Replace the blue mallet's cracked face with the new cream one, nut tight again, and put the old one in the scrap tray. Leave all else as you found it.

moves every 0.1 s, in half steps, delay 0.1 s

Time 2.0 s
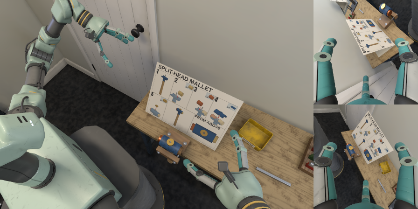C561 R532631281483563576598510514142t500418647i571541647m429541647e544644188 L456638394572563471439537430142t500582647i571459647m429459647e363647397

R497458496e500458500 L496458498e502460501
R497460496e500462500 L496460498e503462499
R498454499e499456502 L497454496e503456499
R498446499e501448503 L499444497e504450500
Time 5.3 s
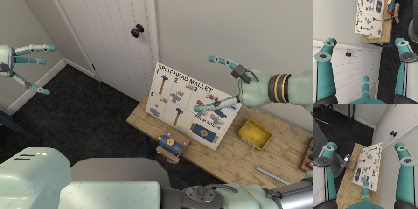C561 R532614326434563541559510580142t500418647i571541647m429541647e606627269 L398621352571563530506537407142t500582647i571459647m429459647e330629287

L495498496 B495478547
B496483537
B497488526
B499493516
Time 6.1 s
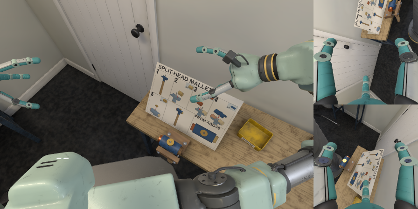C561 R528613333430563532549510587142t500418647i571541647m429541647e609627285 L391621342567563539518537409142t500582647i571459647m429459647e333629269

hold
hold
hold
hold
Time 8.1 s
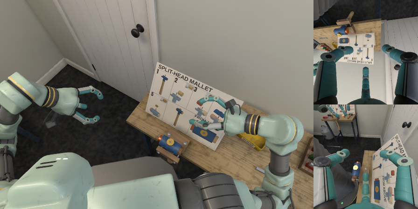C561 R528656322418539541557551565077t500451647i539522647m461522647e580686251 L439651331543587524416529546071t500549647i535480647m465480647e365648303

R496592467488514525500t500511498i483490496m517490496 L602564476538612547500t500488500e590506558
R494592466489514523500t500503500i499499500m501500500 L601564475534614545500t500489498i484509495m516509495e596500555
R493590468489512523500t500512498i487493497m513493497 L601560475530616543500t500497500i499501500m501501500e596498550
R493590468489510523500t500499501i507504501m493504501 L600562477528618540500t500499500e604504543
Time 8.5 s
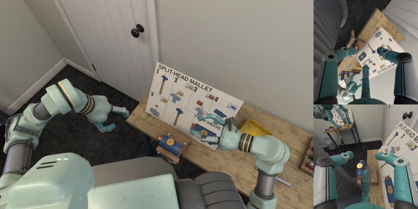C561 R528673316416529546553564556060t500459646i532518646m468518646e564693231 L457663327531594517465495593049t500537646i526485645m474485645e382649313

R493590468491510524500 L602562478522620537500i507496502e609508536
R492590465491510524500 L602564478519622535500e612510529
R492588465491510524500 L602562476515624534500m499499500e613508523
R492588465491508523500 L602562478512624530500e615508515
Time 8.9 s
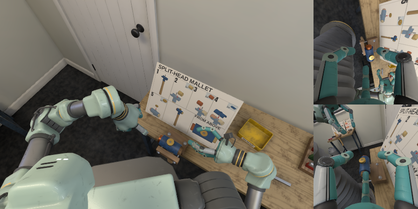C561 R527689311415518550545575548068t500457647i536521646m464521646e550694218 L475676323519598509541484590060t500538647i533481647m467481647e402649319

R492588465491508523500 L601562475507624528500e616510507
R490588466491506523500 L600564477504624524500e615510500
R487582472494506522500 L593564478501616521500e609518490
R482574478495504520500 L580564481499602517500e597522482
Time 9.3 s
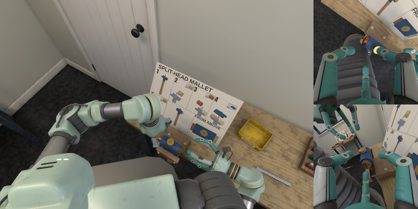C561 R525705305415508553535583543069t500457647i537521646m463521646e542694212 L493688319506600503593493535060t500538647i533481647m467481647e423651320

R478556490497504516500 L559558484498578513500e576530476
R474538499498502513500 L541550489498554508500e550524479
R475520506501500507500 L520538492498530504500e525520485
R477510507 L506526496e508512493
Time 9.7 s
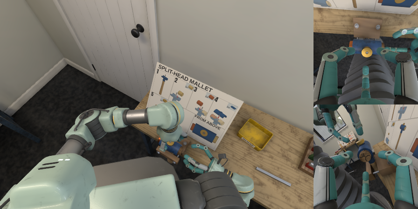C561 R521714304416501554528587542069t500457647i537521646m463521646e537695213 L502698316500600500600500496060t500538647i533481647m467481647e434655316

R487502505 L498512499501504498500e499506497
R493498501500500500500 Le498502499
hold
hold
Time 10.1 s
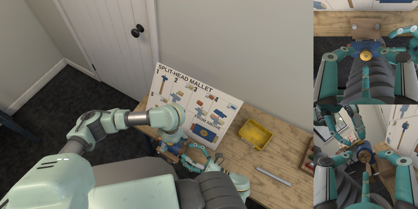C561 R519714305416500554527587542069t500457647i537521646m463521646e536695214 L502700317500600500600500495060t500538647i533481647m467481647e434655316

hold
hold
L499496497
R497496496 L497494496
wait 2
R499496497
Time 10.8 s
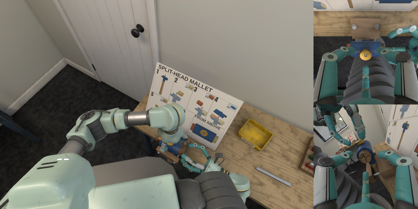C561 R519714305416500554527587542069t500457647i537521646m463521646e536695214 L502699316500600500600500495060t500538647i533481647m467481647e434655316

hold
hold
R498496499 L497496496500482500500
R496494498 L497496496500464500500
L498494499500452500500
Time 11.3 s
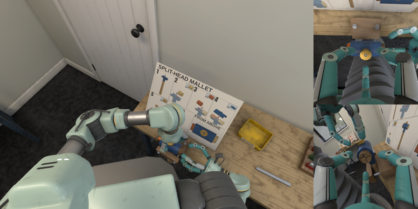C561 R519714305416500554527587542069t500457647i537521646m463521646e536695214 L502699316500600500600500504060t500538647i533481647m467481647e433654317

L498496499500454500500
L498496499500468500500
L499498497500484500500
L498496499
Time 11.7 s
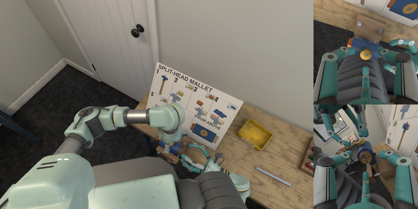C561 R519713305416500554527587542069t500457647i537521646m463521646e536695213 L502699317500600500597500526060t500538647i533481647m467481647e433652318

hold
hold
R489498504t500505500i496498500m504498500 L499506497500498500500t500495500i495503500m505503500e503514493
R481498511 L497516496500496500500
R476498513t500505500 L497522496500494500500t500495500
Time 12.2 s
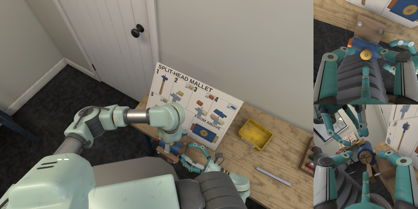C561 R518713306416500554527587542066t500459647i536520646m464521646e535696214 L502699317500600500596500527055t500536647i531482647m469482647e433653317

R479496512t500505500i496498500m504498500 L496518498t500495500i495503500m505503500
R484496506t500506500i496498500m504498500 L499512497t500495500i495503500m505503500
R489498504t500505500i496498500m504498500 L499506497t500495500m505503500
Rt500506500i496498500m504498500 Lt500495500i495503500m505503500
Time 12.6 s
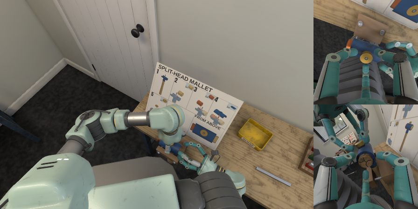C561 R515713308416500554527587542055t500466647i531518646m469518646e534696215 L502703317500600500596500529042t500530647i525486647m475486647e433656316

Rt500506500i496498500m504498500 Lt500495500i495503500m505503500
Rt500506500i496498500m504498500 Lt500495500i495503500m505503500
Rt500506500i496498500m504498500 L498498499500498500500t500495500i495503500m505503500
Rt500505500i496498500m504498500 L498498499500486500500t500495500i495503500m505503500
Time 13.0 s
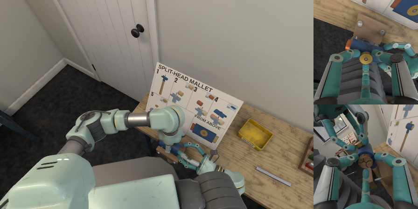C561 R515714308416500554527587542044t500473647i527516646m473516646e534697215 L502703317500600500596500529030t500524647i520489647m480489647e433656316

Rt500500499i497498500m503498500 L498498499500474500500t500499500i495503500m500500499
Rt500500499i497498500m503497500 L498498499502460501500t500495498i493503497m508505496
Ri497498500m503497500 L499498497502452501500t500486493i483509490m518511489
Ri497498500m504498500 L499498497500444500500t500483492i480510488m522515488e497490505
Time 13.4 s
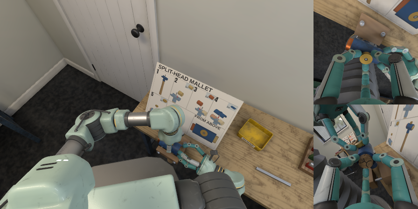C561 R515713308416500554527587542038t500473647i523514646m477513646e534697215 L502703317500600500589500545027t500522647i518491647m481488647e433654317

R499496497i501500500m501500500 L499496497500436500500m521515488
Rt500508497i490494496m510495496 L499496497500424500500i481508489
Rt500517493i480488489m520489489 L499496497500412500500t500483492i478509487m522518486e497480510
Rt500522489i472484483m527484483 L499496497501398498500t500485493i480507489m519516488
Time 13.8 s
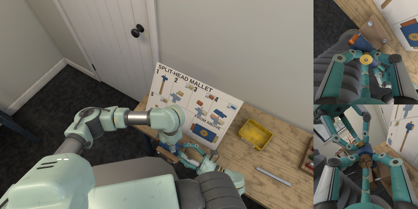C561 R515713308416500554527587542034t500475646i522512646m479513646e534697215 L502703317499600500563501577025t500521646i517492646m482487647e433651318

Rt500521490i474485485 L499496497501386498500t500484493i479508489m521517487
L499496497500378500500t500482491i477509486m523519484e498470513
L501496498500374500500t500480490i474511484m526520482
L500496500500372500500t500479489i473512483m527521481
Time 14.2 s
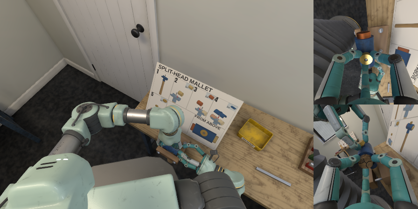C561 R515713308416500554527587542032t500476645i521512645m479512645e534697215 L502703316500600500498500600025t500521646i517491646m482488646e432646320

L500496500502372501500e502470510
L500494500500374500500
L500496500500374500500
L499496502500374500500
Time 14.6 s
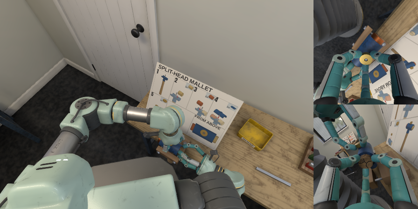C561 R515713308416500554527587542032t500476645i521512645m479512645e534697215 L502703316500600500428500569025t500521646i517490646m482489646e432640322

L499496502502374501500e503468508
L497496501502374501500
L497496501500374500500
L496496503500374500500e504470506
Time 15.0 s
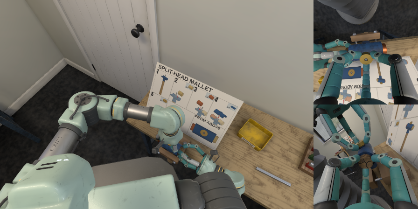C561 R515713308416500554527587542032t500476645i520512645m479512645e534697215 L502703316500600500400500498025t500521646i516489646m481491646e433634324

L496496503500374500500i475515483m528516481
R502498496 L495496502500372500500
R505498494 L496496500500372500500
R511498490 L496496500500374500500e505466504
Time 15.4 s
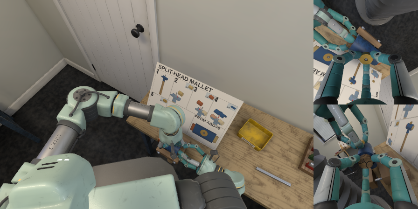C561 R515713308416500554527587542032t500476645i520512645m479512645e534696215 L503703316500600500431500428025t500521646i516489646m481491646e434628325

R521498484i475487486m525484485 L496496500502374501500
R531498477 L496496500502374501500
R543498470 L496494498500374500500e508466502
R557496469500502496500e533486487 L496496498500374500500
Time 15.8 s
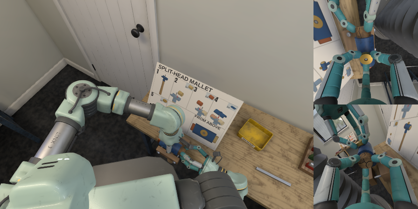C561 R519713305416500554527587542032t500476645i520512645m479512645e537695213 L503703317500600500502500400025t500521646i516490646m482491646e436622325

R570496474499502488500e542484487 L496496498500380500500
R587492486496504476500e553482490 L496496498500416500500i475515483m528516482
R601490497494506462500e570478493 Lt500481490i477514485m526514484
R617486514490508447500e581474501 L496496498500490500500t499485493i482511489m521511489
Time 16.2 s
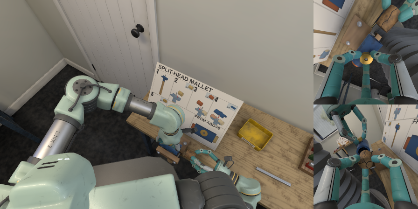C561 R533713302417509556536584540032t500476645i520513645m479511645e546692211 L502703317500600500562500421025t500521646i516490646m481491646e438618325

R627486527489508435500e592470511
R631484541488506428500i477485486m527486485e602466522
R631484547487504425500e609462532 Lt499483492i480511488m522512488
R627484554485502424500e614456544 Lt499485493i482511489m521511489
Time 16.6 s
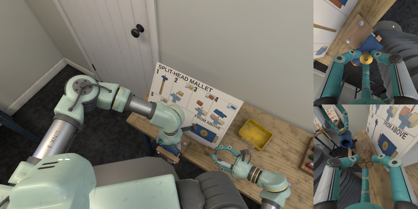C561 R556713307430544557568566532032t500476645i520512645m479511645e564686213 L502703317500600500563500422025t500521646i517490646m482490646e438618325

R625488559484498426500e615450557
R620490568483496428500e616444573
R617492576483492430500e612438587
R612496580482490431500e606434599
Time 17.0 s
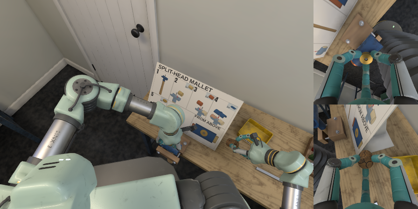C561 R580712318458576549590532528032t500476645i520512645m479512645e585676225 L502703317500600500563500422025t500521646i517490646m482490646e437618325

R609496583480488435500e595428607
R596498577480488444500e579430609
R583496568481490451500e566426598
R561498549486492464500e551432575 L497496496t499483492i481511488m522512487
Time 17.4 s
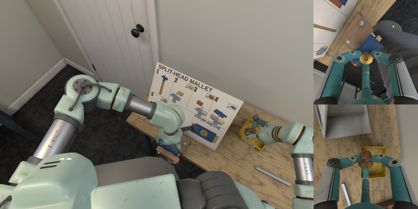C561 R600713332487592536594500534032t500476645i520512645m479512645e600663243 L502703317500600500563500422025t500522646i517490646m482490646e437618325

R543496531490494475500e534448554 Lt499481491i478513487m524513486
R521496512495498487500e518472528 Lt499479489i476514484m527514483
R507496503 Lt499478489i475515483m528515482
Lt499480491i477513486m525513485
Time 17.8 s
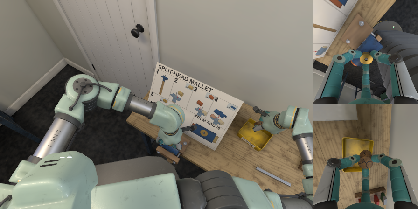C561 R608713338500595530592488537032t500476645i520512645m479512645e605656250 L502703317500600500563500422025t500521646i517490646m482490646e437617325

Lt499485493i482511490m520511489
Lt499485493
Lt499484493
Lt499484493
R497494496 Lt499484493
Lt499484493
hold
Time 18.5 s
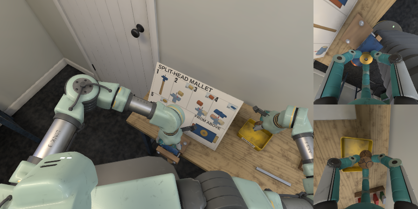C561 R608713338500595530592488537032t500476645i520512645m479512645e605656250 L502703317500600500563500422025t500521646i517490646m482490646e437617325

R497496496
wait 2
R495510496t499518492i479487488m524487487 Lt499486493i484510490m519509490
R495524497t499517493i480488490m522488488 Lt499487494i485510491m517509491
R493546497t499516493i482488490m521489489 Lt499487495i486509492m516508492
R495556497t499515494i482489491m520489490 Lt499488495
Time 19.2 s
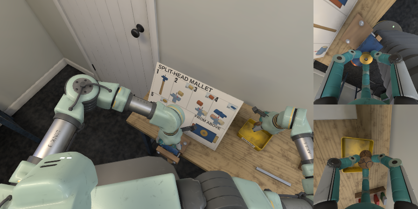C561 R608716338500595530592488537032t500476645i520512645m479512646e604658250 L502703317500600500563500422025t500522646i517490646m482490646e437617325

R495556496t499515494i483489491e490516506 Lt499488495i486508493m515507493
R495546496i483490492m519490491 Lt499488495i487508493
R497530496t499514494i484490492 Lt499488495
R497520496t499514494 Lt499489495
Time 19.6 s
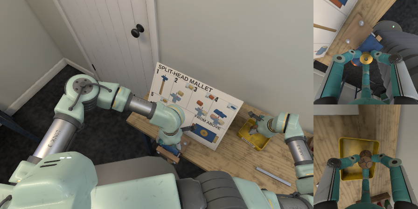C561 R607726338500595530592488537032t500476646i521512646m479512646e602661250 L502703317500600500563500422026t500522646i517490646m482490647e437617325

Rt499514494
Rt499514494m518490491
R499496497t499514494
hold
hold
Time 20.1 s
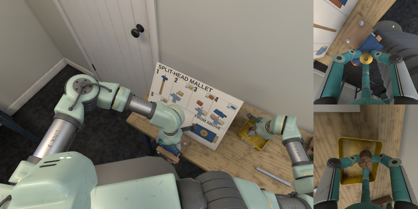C561 R607729338500595530592488537032t500476646i521512646m479512646e602662250 L502703317500600500563500422026t500522646i518490646m482490647e437617325

hold
Rt499511496i488493495m514492494 Lt499489496i488508494m514507494
Rt500504499i496497499m505497499 Lt499489496
Rt500499500i501500500m499500500 Lt499489496
Rt500498500i502501500m498501500 Lt499489495m514507493
Rt500497499i502502499m497502499
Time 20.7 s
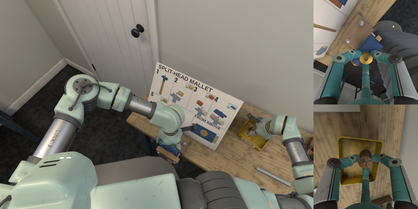C561 R607729338500595530592488537036t500474646i522513646m477513646e602662250 L502703317500600500563500422026t500522646i518490646m482490647e437617325

Rt500496500i503502500m497502500
Rt500488500i511506500m489506500
Rt500489501i511506501m490506501
hold
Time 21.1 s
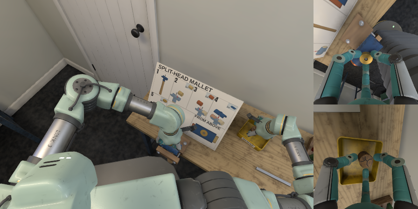C561 R607728338500595530592488537055t500464646i530518646m469517646e602662250 L502703317500600500563500422026t500522646i518490646m482490647e437617325

Rt500496500
hold
Rt500499500
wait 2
R497494496
R497486496
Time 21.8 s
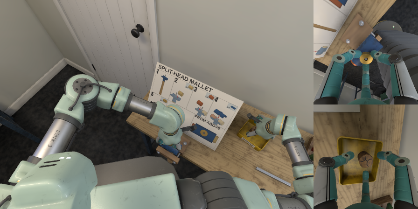C561 R607728338500595530592488537063t500460646i534520647m466519647e602662250 L502703317500600500563500422026t500522646i518490646m482490647e437617325

R497476496
R499462497
R498450499497500501500
R499434511494500504500
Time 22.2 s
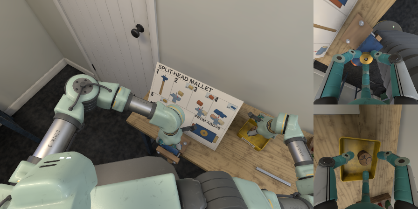C561 R607723338500595530592488537063t500460646i534520647m466519647e604658250 L502703317500600500563500422026t500522646i518490646m482490647e437617325

R497424525488500506500
R495422548482500509500e527436588
R488426563477502511500e522424617
R480438566477502511500e511430616
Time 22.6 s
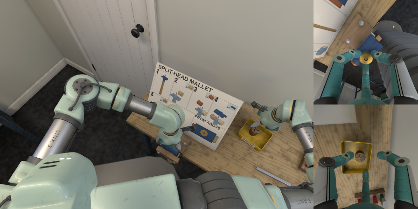C561 R606711345495598521593497538063t500460646i534520647m466519647e609647263 L502703317500600500563500422026t500522646i518490646m482490647e437617325

R474450559481504507500e500446602
R469462552487504505500
R454468555489504504500
R431472565490504502500 Lt499489495
